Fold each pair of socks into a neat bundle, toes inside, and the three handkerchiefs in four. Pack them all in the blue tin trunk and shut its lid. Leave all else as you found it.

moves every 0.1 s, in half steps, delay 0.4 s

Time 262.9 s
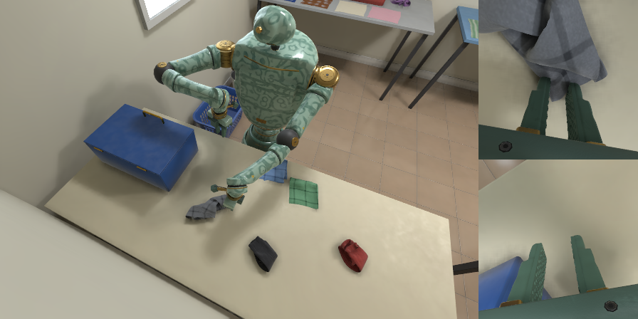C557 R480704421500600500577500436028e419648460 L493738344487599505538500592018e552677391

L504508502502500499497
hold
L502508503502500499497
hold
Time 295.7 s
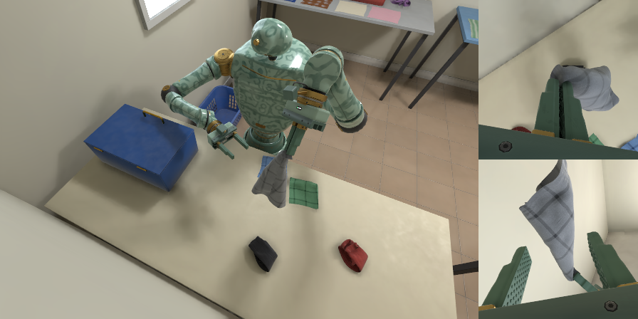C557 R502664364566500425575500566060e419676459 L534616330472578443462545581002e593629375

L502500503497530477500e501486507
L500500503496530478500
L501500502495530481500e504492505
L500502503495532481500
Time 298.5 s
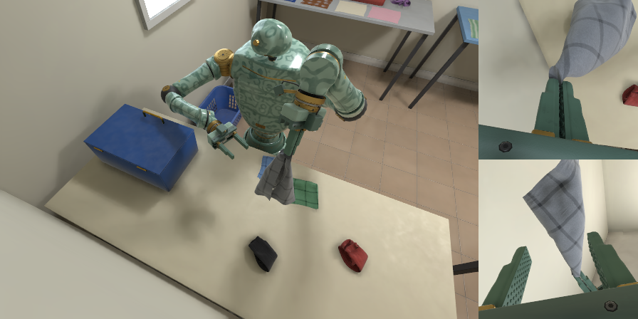C557 R502663365566500425575500566060e419676459 L534618331481589458582538542002e590620379

L501502504495530487500e506502501
L501502504495532487500
L501500504495534487500e504496502
L502500503493534485500
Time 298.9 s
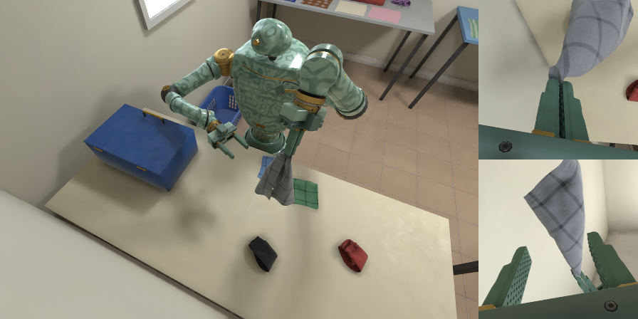C557 R502663365566500425575500566060e419676459 L535618331481589459587535536002e590619380

L502500503493532485500
L501500504495532487500e500494500
L501500504496532485500
L502500503493532485500e504496502
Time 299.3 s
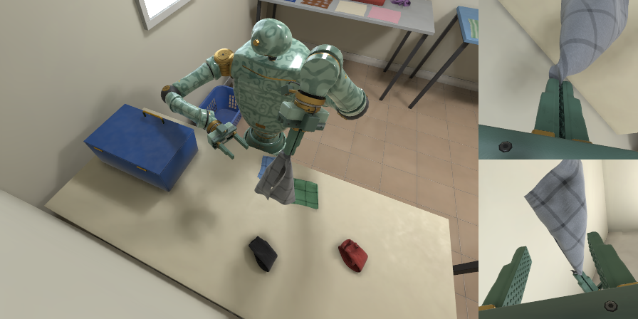C557 R502663365566500425575500566060e419677459 L535619332481590460596525509002e591619380

L501502502493534485500
L501500502495534487500
L500500503496532485500
L500498503493532485500e497492502
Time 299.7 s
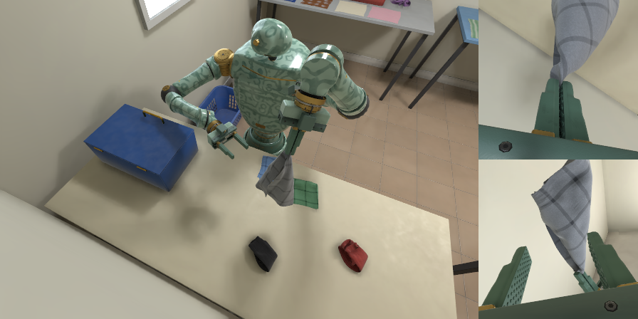C557 R502663365566500425575500566060e419676459 L535619332482590461598514485002e591618380

L501498502493532485500
L501498502493534488500
L501500502493534488500e502496499
L500498500493532485500
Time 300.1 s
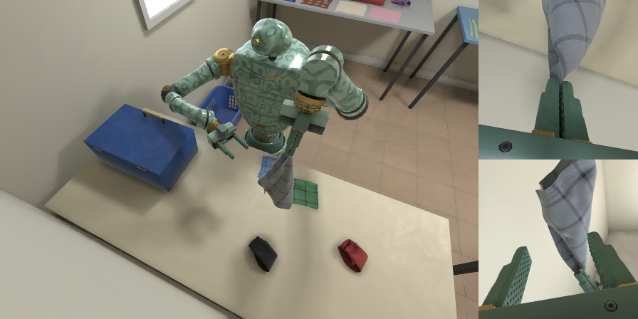C557 R502663364566500425575500566060e419676459 L535619332482591462593504465002e590619380

L501496502493532485500
L500498503493534488500
L501500502493534488500e504500499
L503500500495532487500
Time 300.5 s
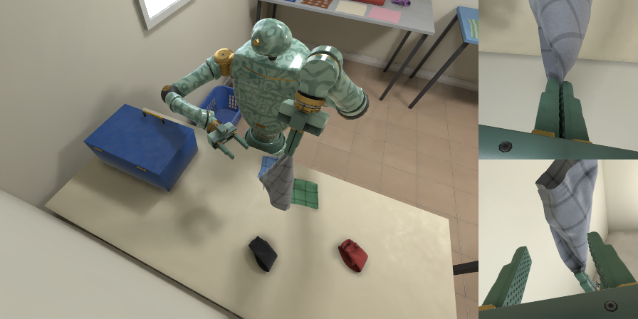C557 R502664364566500425575500566060e419676459 L535619332482591462582492443002e591618380

L501498502495532487500e502498503
L500498503493534485500
L501498502493532488500e504496502
L501500502494526489500
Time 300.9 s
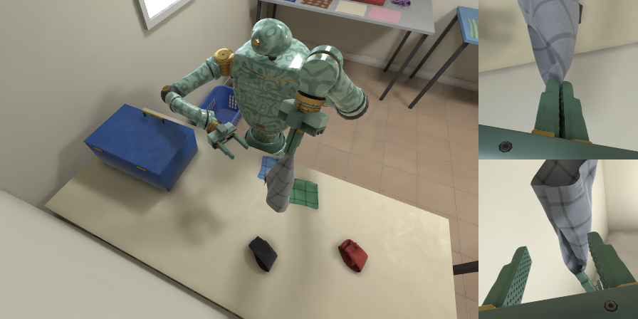C557 R502664364566500425575500566060e419676459 L535619332482591462564481426002e591619380

L501498502497518492500
hold
hold
hold
